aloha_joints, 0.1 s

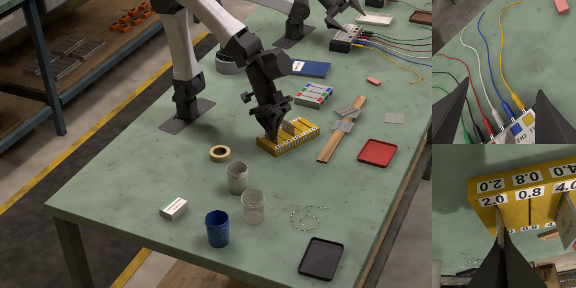R joints 1 -8 133 25 99 15, 364 -312 44, 50 -15 -85, 29 96 0, 1. L joints -33 -69 169 30 58 113, 285 299 106, 84 -9 -54, -44 -69 -57, 75. Camera 1141 -1483 1016, -52 63 -58, 80 60 -7
[-0.585, -1.204, 2.943, 0.526, 1.007, 1.978, 1.00, 0.012, -0.144, 2.322, 0.435, 1.730, 0.262, 0.01]

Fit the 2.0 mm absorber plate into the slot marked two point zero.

[-0.585, -1.204, 2.943, 0.526, 1.007, 1.978, 1.00, 0.012, -0.144, 2.322, 0.435, 1.730, 0.262, 0.28]
